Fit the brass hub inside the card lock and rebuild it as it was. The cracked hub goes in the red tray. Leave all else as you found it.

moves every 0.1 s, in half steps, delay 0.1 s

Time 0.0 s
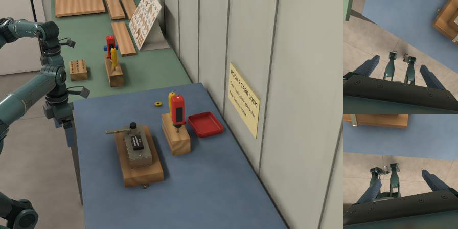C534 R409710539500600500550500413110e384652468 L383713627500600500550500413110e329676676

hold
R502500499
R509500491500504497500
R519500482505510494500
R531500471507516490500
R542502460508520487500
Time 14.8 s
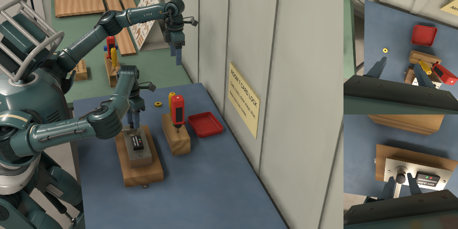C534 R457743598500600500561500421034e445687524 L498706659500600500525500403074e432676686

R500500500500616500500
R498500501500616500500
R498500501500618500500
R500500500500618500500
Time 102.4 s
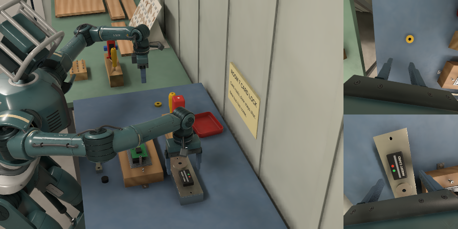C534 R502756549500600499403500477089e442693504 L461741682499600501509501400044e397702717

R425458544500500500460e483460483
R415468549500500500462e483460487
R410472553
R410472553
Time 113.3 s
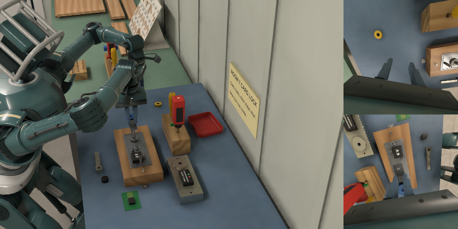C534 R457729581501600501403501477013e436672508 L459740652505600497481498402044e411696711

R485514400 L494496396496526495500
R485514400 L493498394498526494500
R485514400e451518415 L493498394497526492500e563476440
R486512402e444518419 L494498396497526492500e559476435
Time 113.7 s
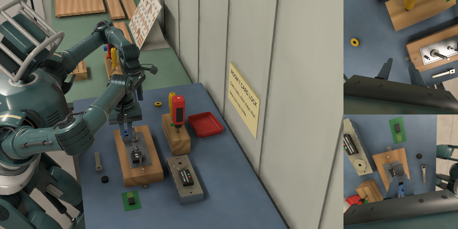C534 R454732560501600501403501477013e428676488 L458740629508600495462498408044e425692701

R485512407e445522426 L494498399497526492500e557480429
R487510423 L493502401498526494500e553486427
R490508445 L495508410498524494500e546490427
R495504472 L495520435499516496500
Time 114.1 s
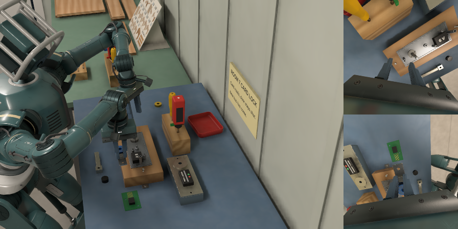C534 R451735540501600501403501477013e417681473 L456740607512599492445499417044e437687686

L499528464499510496500
L499522486
hold
L500500500
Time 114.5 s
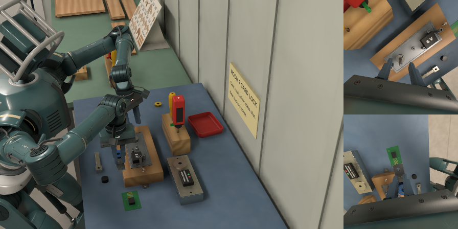C534 R450736536500600500403500477013e414682470 L456744598514599490438501422044e442688678

hold
hold
L498522501498500501500
L498544501
L498556501
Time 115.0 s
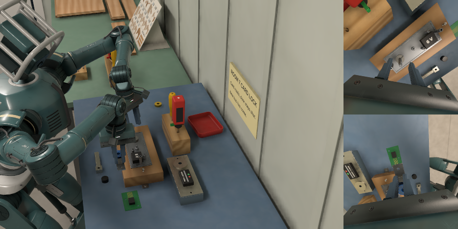C534 R450736536500600500403500477013e414682470 L456745597514599490438501422044e443689678

L500554500
L500546500
L500532500
L500518500
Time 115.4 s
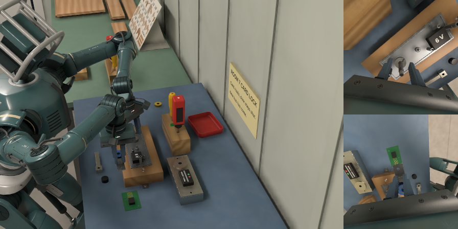C534 R450736536500600500403500477013e414682470 L456757598513599489438500422044e444695678

hold
hold
L500498500500500500460
L500498500500500500460
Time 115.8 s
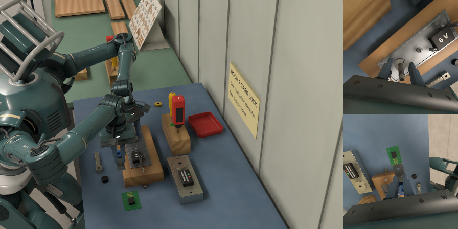C534 R450736536500600500403500477013e414682470 L455759597513599489438500422044e444696678

L500500500500500500461
hold
hold
hold
L500478500
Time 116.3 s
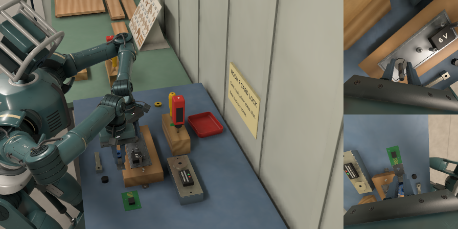C534 R450736536500600500403500477013e414682470 L455759597513599489437500422030e444696678

L500454500
L500438500
L500436500e491464501
L500436500e490462500
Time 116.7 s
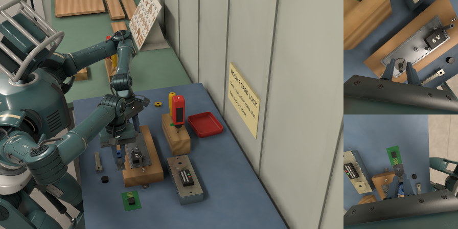C534 R450736536500600500403500477013e414682470 L456751598513599489438500422030e443693678

L500434500
L500434500
L502434503
L516436516500496500500
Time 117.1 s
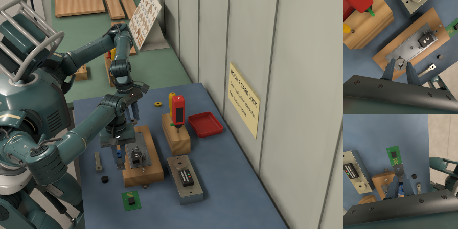C534 R450736536500600500403500477013e414682470 L456737598513599489438500422030e441685678

L537436530498492501500
L557442548498488501500
L570452560500484500500
L577458566502482499500e482490520
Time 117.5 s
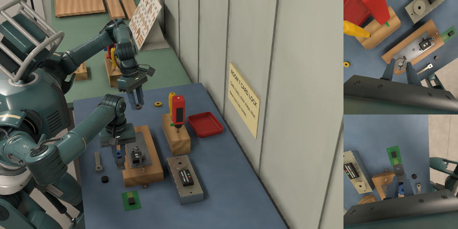C534 R450736536500600500403501477013e414682470 L463724604513599489442499419030e438682682

L579460566502482499500
L583470564500482500500
L589480562500482500500
L593492561502482499500
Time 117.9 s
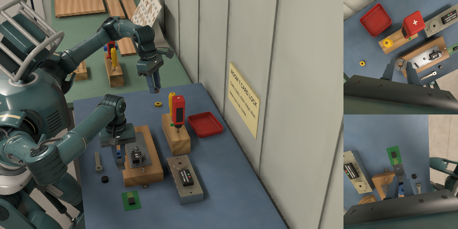C534 R450736536500600500403501477013e414682470 L480715617514599491453499412030e435681685

L592502557502480499500
L592516552502480499500
L592528545502482499500
L586546534502486499500
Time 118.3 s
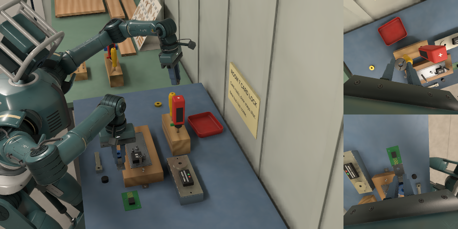C534 R450736536500600500403501477013e414682470 L497715629515599493464499407030e438683682

L576562524500488497500
L572572517500488497500
L568576515502490499500
L555580512500492500500
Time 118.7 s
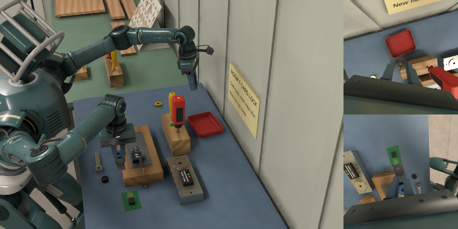C534 R450736536500600500403501477013e414682470 L515725636516599495474499403030e444688675

L540582508499494498500
L525584504500496497500e510532490
L513582501502498499500
L504570499
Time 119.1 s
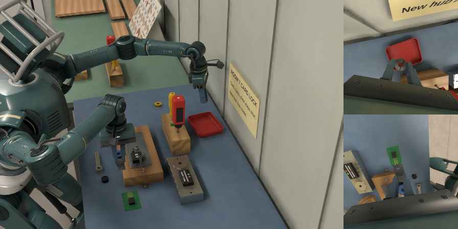C534 R450736536500600500403500477013e414682470 L526745639516599496480500402030e448696670

L500554500
L500528500
hold
L499500498
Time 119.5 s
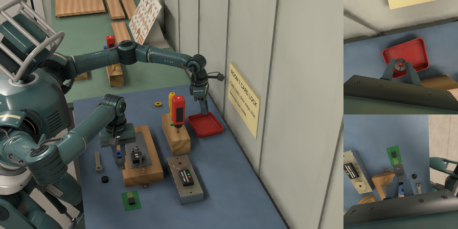C534 R450736536500600500403500477013e414682470 L527756639516599497481500402030e448701670

hold
L500500500
hold
hold
L504522502
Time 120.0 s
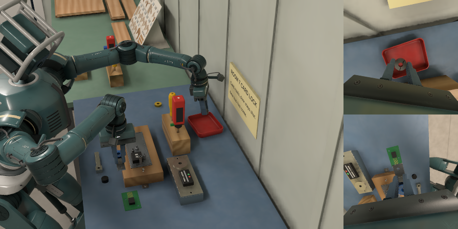C534 R450736536500600500403500477013e414682470 L527756639516599497481500402030e448701670

L508544504
L508556504
L504550502
L500540500
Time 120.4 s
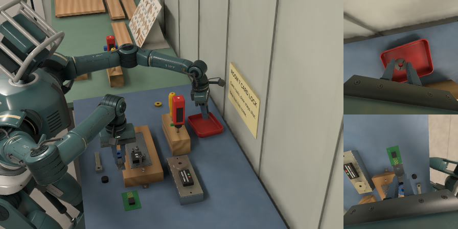C534 R450736536500600500403500477013e414682470 L528764639516599497481500402030e449705669

L500530500
L500518500
hold
R502500499
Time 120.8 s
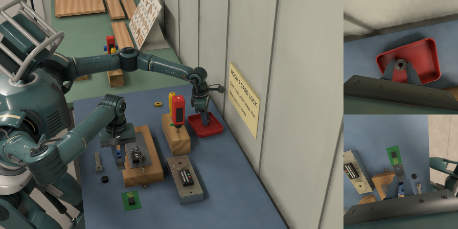C534 R450736536500600500403501477013e414682470 L528770639517599496481500402030e449708668

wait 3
L498502501
L500500500500500500514
hold
hold
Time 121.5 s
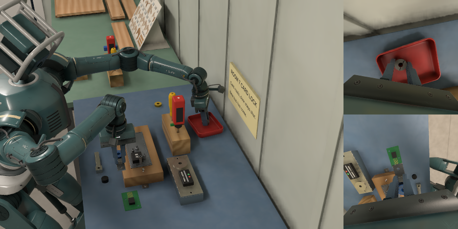C534 R450736536500600500403500477013e414682470 L528770639517599496481500402031e449708669

hold
L500496500
L500478500
L498456501500498500500
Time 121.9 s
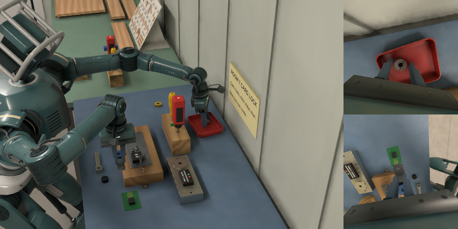C534 R451736536500600500403500477013e414682470 L528770639517599496481500402044e449708669

L493444507498494501500
L486446518497486502504
L472464533496470505500
L459482546495456506500
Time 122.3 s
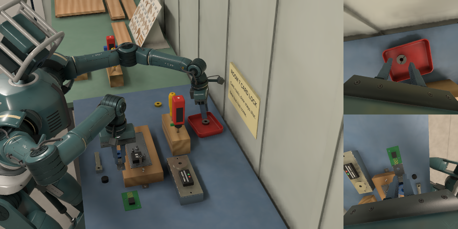C534 R451736536500600500403500477013e414682470 L526760641516599496486499401047e448703671

L452494557493446507500
L446496561493440507500
L442498556493438507500
L443498551493436507500
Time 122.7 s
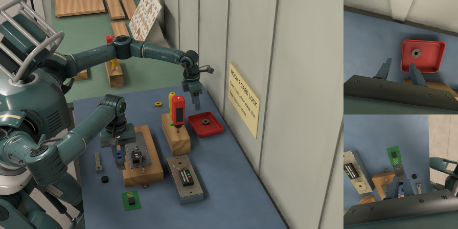C534 R451736536500600500403500477013e414682470 L518757651513599497518495402048e441701685

L444498542493438507500e459488549
L442500536496438508500e458488545
L443500534496436508500e459498542
L443500534496436508500
